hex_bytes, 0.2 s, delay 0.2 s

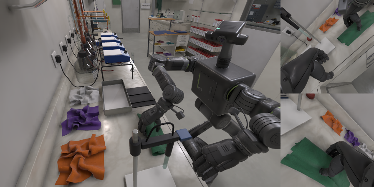R 57 531 431, 1 100 0, -96 1 -29, 48, tips 15 6 124, 22 70 126, 4 69 126, -12 68 122, -28 67 109. L 238 464 236, -1 100 0, 99 1 10, 44, tips 15 -17 124, 21 -77 126, 4 -77 126, -12 -77 122, -28 -80 109. Base. Camera 547, 1 57 82, 100 -2 0

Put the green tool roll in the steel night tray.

800800800800800800A7D8008008007F57DF7FD7FF7D87FF8007EB80B8007D68008008008008008008008A0800800800800800800800800800800800800800800800800800800
